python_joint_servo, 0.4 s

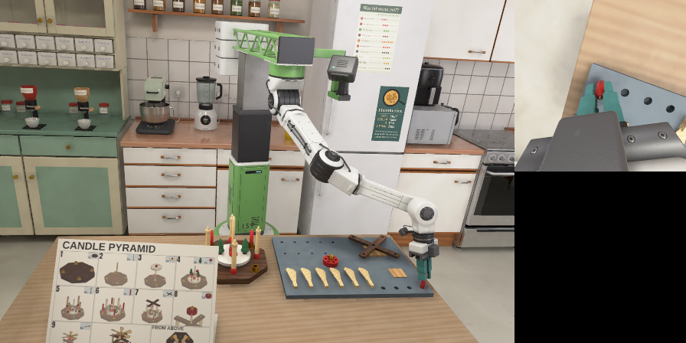R joints -1 66 -97 63 58 -64 54, 932 315 64, 25 8 -97, 31 -95 0, 14. Torso joints 529. Base. Camera 1811 -602 834, -88 30 -36, 30 95 6
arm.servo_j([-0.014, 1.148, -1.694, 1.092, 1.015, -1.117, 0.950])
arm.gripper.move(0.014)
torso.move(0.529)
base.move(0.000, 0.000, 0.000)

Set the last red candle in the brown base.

arm.servo_j([-0.003, 1.155, -1.690, 1.117, 1.013, -1.132, 0.956])
arm.gripper.move(0.000)
